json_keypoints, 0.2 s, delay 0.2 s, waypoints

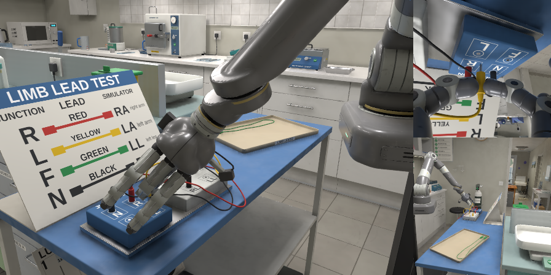R 550 301 92, 63 0 -78, 5 100 4, 5, tips 0 -16 158, 30 95 176, 0 12 160, -30 95 176. Base. Camera 298 857 409, 22 -92 -33, -97 -24 1
{"arm": {"points": [474.4, 300.6, 185.5, 549.1, 288.3, 91.6, 550.4, 312.8, 92.6], "thumb": [0.0, -16.3, 158.0], "index": [30.3, 95.1, 175.9], "middle": [0.0, 11.5, 160.2], "ring": [-30.3, 95.0, 176.1]}, "base": [0.0, 0.0, 0.000]}

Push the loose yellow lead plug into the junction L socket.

{"arm": {"points": [473.9, 299.7, 176.8, 549.0, 289.7, 83.2, 550.1, 309.7, 84.0], "thumb": [0.0, -2.6, 149.3], "index": [30.3, 95.6, 175.7], "middle": [0.0, -10.7, 145.6], "ring": [-30.3, 96.3, 175.5]}}
